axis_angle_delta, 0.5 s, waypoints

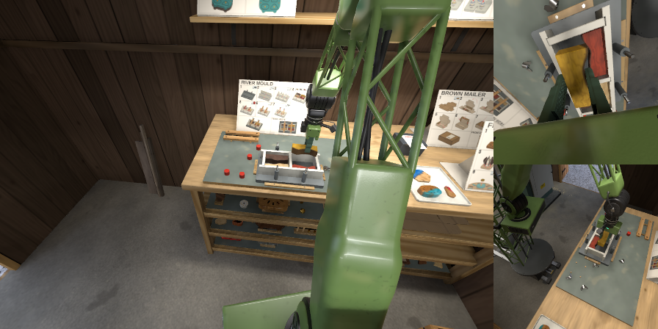R 687 -193 980, 0 0 -100, -95 32 0, 32. Base. Camera 22 182 1534, 73 -11 -67, -15 -99 0

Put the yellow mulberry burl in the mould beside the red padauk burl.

position: -0.2 -0.5 -2.4; rotation: 0.05 -0.01 1.00 2.6; gripper: 0.1
base: 0.0 0.0 0.0
